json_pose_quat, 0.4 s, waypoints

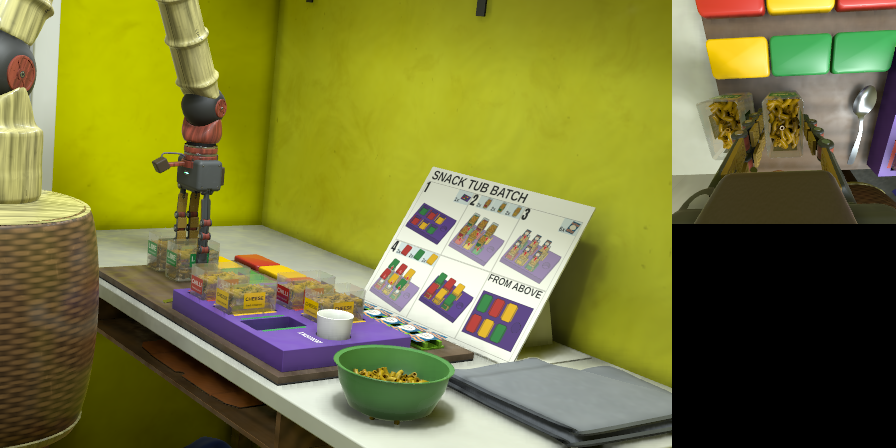R 517 260 850, 0 0 -100, 1 -100 0, 52. Base. Camera -464 -1613 1314, 56 81 -18, 83 -56 9
{"arm": {"position": [0.517, 0.260, 0.850], "rotation": [0.001, -1.000, -0.005, -0.002], "gripper": 0.052}, "base": [0.000, 0.000, 0.000]}

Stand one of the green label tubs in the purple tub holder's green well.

{"arm": {"position": [0.519, 0.249, 0.902], "rotation": [0.001, -1.000, -0.005, -0.001], "gripper": 0.041}}
